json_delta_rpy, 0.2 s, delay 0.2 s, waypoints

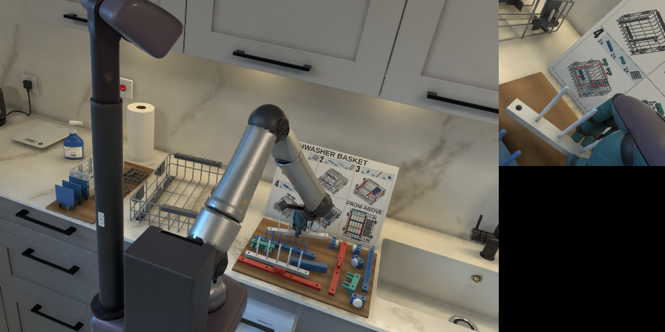R 571 -139 48, 8 3 -100, 93 35 9, 13, tips 16 31 124, 21 59 126, 4 59 125, -13 58 122, -28 55 109. Base. Camera -632 -269 900, 85 23 -47, 33 -94 13

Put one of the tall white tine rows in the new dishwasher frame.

{"arm": {"position": {"x": 2.6, "y": 21.5, "z": 69.8}, "rotation": {"roll": -0.2, "pitch": 0.4, "yaw": -0.5}, "grip": 0.01, "thumb": {"thumb_x": 0.6, "thumb_y": 17.9, "thumb_z": -5.6}, "index": {"index_x": -1.2, "index_y": -10.5, "index_z": -4.3}, "middle": {"middle_x": 0.2, "middle_y": -3.1, "middle_z": -1.4}, "ring": {"ring_x": 0.1, "ring_y": -2.0, "ring_z": 0.3}, "little": {"little_x": 0.1, "little_y": -0.1, "little_z": 0.0}}, "base": {"forward": -0.2, "left": 0.3, "turn_left": 0.0}}
